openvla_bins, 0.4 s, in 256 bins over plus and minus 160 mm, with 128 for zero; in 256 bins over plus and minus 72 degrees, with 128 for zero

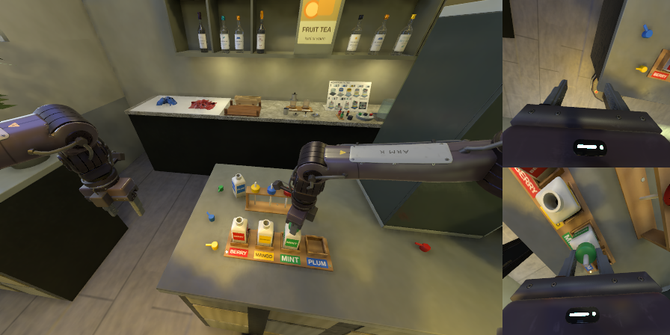R 151 199 568, 1 78 63, 54 -53 65, 36. L -379 134 511, 0 78 63, 100 -1 0, 72. Base. Camera 647, 0 -78 -63

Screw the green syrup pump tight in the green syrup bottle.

126 129 127 129 194 182 69 128 128 128 128 128 128 166 128 128 128
